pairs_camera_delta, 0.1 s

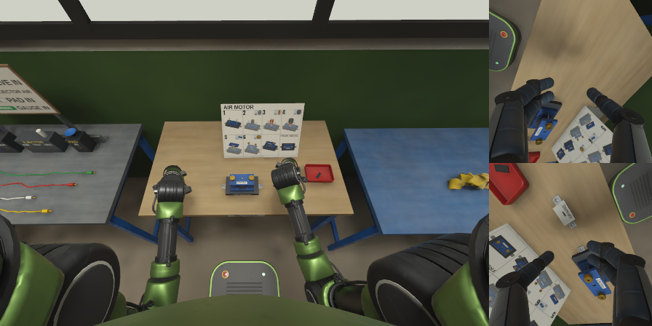R 165 67 853, 0 35 94, -46 83 -31, 50, tips 0 -34 145, 12 33 147, -12 33 147. L -261 81 827, -3 24 97, -42 -88 21, 49, tips 0 34 146, 12 -33 146, -12 -33 147. Base. Head 0 58. Camera 927, 0 -53 -85

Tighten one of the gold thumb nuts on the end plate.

R: position x=+54 y=+8 z=-19 rotation rx=+4.9 ry=-0.2 rz=-2.2 grip=+1 thumb thumb_x=+0 thumb_y=+0 thumb_z=+0 index index_x=+0 index_y=+1 index_z=+0 middle middle_x=+0 middle_y=-1 middle_z=+0 | L: position x=+0 y=+0 z=+0 grip=+1 thumb thumb_x=+0 thumb_y=+0 thumb_z=+0 index index_x=+0 index_y=+0 index_z=+0 middle middle_x=+0 middle_y=+0 middle_z=+0 | base forward=+0 left=+0 turn_left=+0.0
